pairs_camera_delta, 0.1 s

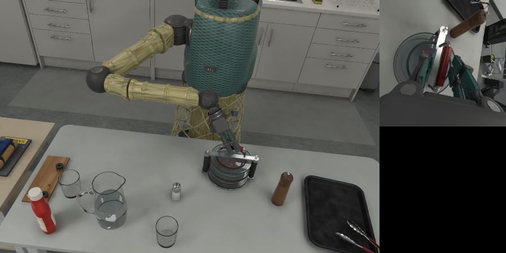R 181 87 1309, 46 85 23, -7 30 -95, 38. Base. Camera 1071, 7 -76 -65

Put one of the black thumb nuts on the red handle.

position x=-9 y=-15 z=-4 rotation rx=+0.0 ry=+0.0 rz=+0.1 | base forward=+0 left=+0 turn_left=+0.0
